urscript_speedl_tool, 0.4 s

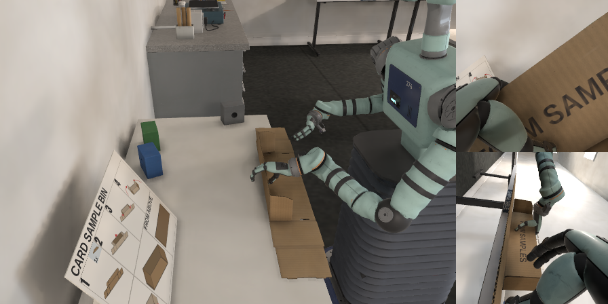R 274 745 1297, -82 51 -25, 1 -42 -91, 51, tips 13 8 104, 18 71 106, 4 71 105. L 105 736 989, -53 83 16, 85 52 13, 42, tips 12 -12 104, 18 -66 105, 4 -67 105. Base. Camera 1511, 0 53 85, 100 1 0

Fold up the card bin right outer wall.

speedl(in_tool([-0.013, -0.099, -0.040, -0.12, -0.09, 0.15]), a=5) # right
rq_move(94) # right
set_thumb([0.000, 0.000, 0.000]) # right
set_index([0.000, 0.000, 0.000]) # right
set_middle([0.000, 0.000, 0.000]) # right
speedl(in_tool([0.000, 0.000, 0.000, 0.00, 0.00, 0.00]), a=5) # left
rq_move(168) # left
set_thumb([0.000, -0.003, 0.001]) # left
set_index([-0.003, 0.001, 0.000]) # left
set_middle([-0.003, 0.001, 0.000]) # left
set_base([0.000, 0.000, 0.000])
